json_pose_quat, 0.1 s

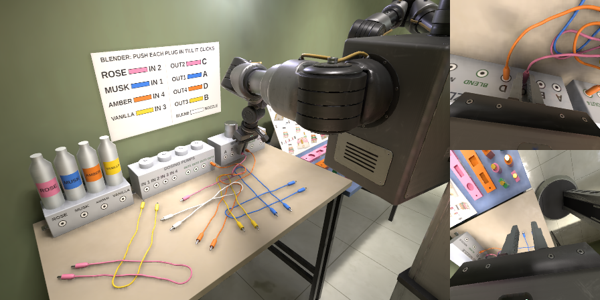R 371 -170 249, 0 0 -100, -100 -2 0, 26. L 674 85 51, 33 9 -94, -23 97 1, 11. Camera -246 603 590, 81 -38 -45, -44 -90 -2
{"right": {"position": [0.371, -0.170, 0.249], "rotation": [0.000, -0.716, 0.698, 0.000], "gripper": 0.026}, "left": {"position": [0.674, 0.085, 0.051], "rotation": [0.169, -0.112, 0.979, 0.025], "gripper": 0.011}}

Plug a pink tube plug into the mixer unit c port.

{"right": {"position": [0.374, -0.169, 0.248], "rotation": [-0.001, -0.716, 0.699, 0.001]}, "left": {"position": [0.685, 0.089, 0.050], "rotation": [0.169, -0.117, 0.978, 0.026], "gripper": 0.000}}
